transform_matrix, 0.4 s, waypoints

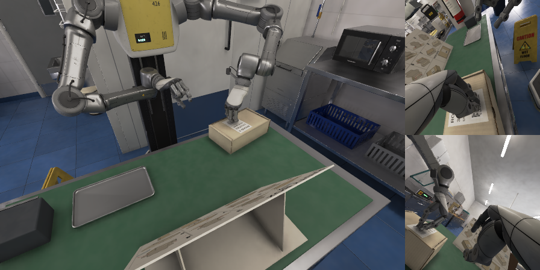R 460 14 1048, 70 24 -67, 63 22 74, 26, tips 14 22 134, 16 80 135, 7 47 80, -11 43 71. L 544 198 959, -8 15 -99, -48 86 17, 0, tips 17 -44 134, 25 -55 135, 6 -54 135, -11 -55 132. Base. Camera 1109 -247 1420, -70 36 -62, 47 88 -2
right matrix: -0.330 0.633 0.700 0.460 0.944 0.222 0.244 0.014 0.000 0.742 -0.671 1.048; gripper: 0.026; thumb: 0.014 0.022 0.134; index: 0.016 0.080 0.135; middle: 0.007 0.047 0.080; ring: -0.011 0.043 0.071
left matrix: -0.873 -0.481 -0.083 0.544 -0.488 0.860 0.151 0.198 -0.001 0.172 -0.985 0.959; gripper: 0.000; thumb: 0.017 -0.044 0.134; index: 0.025 -0.055 0.135; middle: 0.006 -0.054 0.135; ring: -0.011 -0.055 0.132
base: 0.000 0.000 0.000

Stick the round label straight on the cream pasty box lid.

right matrix: -0.330 0.633 0.701 0.460 0.944 0.221 0.245 0.014 0.000 0.742 -0.670 1.048; thumb: 0.013 0.021 0.134
left matrix: -0.873 -0.481 -0.083 0.593 -0.488 0.860 0.152 0.206 -0.002 0.173 -0.985 0.964; thumb: 0.018 -0.048 0.133; index: 0.025 -0.053 0.134; middle: 0.006 -0.053 0.135; ring: -0.011 -0.056 0.132
